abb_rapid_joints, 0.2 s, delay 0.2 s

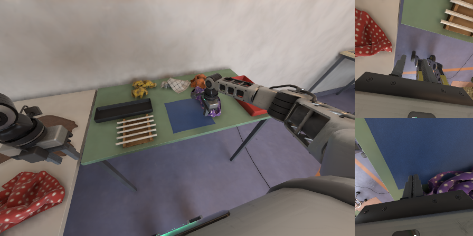R joints 59 40 -71 61 70 -78 -67, 531 -322 836, 0 0 -100, 100 -6 0, 2. L joints 90 66 -98 122 85 -83 56, 366 259 982, 1 0 -100, -1 -100 0, 40. Torso joints 477. Base. Head -17 49. Camera 115 -23 1347, 63 -19 -75, -29 -96 0
T_ROB_R: MoveAbsJ [59.3,39.6,-70.8,60.7,70.2,-77.5,-67.2], vmax, fine, tool0;
T_ROB_R: g_MoveTo 1.6;
T_ROB_L: MoveAbsJ [90.1,65.8,-98.5,121.9,85.3,-82.6,56.0], vmax, fine, tool0;
T_ROB_L: g_MoveTo 39.9;
Set_torso [476.9];
Set_base [0.0,0.0,0.0];
Set_head [-17.1,48.6];

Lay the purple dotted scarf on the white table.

T_ROB_R: MoveAbsJ [63.6,43.0,-67.9,66.2,71.2,-85.3,-57.8], vmax, fine, tool0;
T_ROB_R: g_MoveTo 4.3;
Set_base [-0.3,0.0,0.0];
Set_head [-17.0,48.6];
